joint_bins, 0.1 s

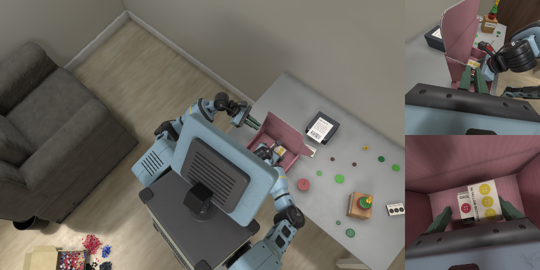R joints 59 -4 -80 71 18 -75 -111, 476 97 18, 49 7 -87, 14 -99 0, 100. L joints 27 39 -12 108 -94 69 -48, 463 202 198, 31 -80 -52, -93 -36 0, 10. Torso joints 500. Base. Camera 53 -243 1689, 12 36 -92, 76 -63 -15

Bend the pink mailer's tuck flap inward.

128 128 128 128 128 128 128 233 138 128 130 116 142 137 118 67 128 128 128 128
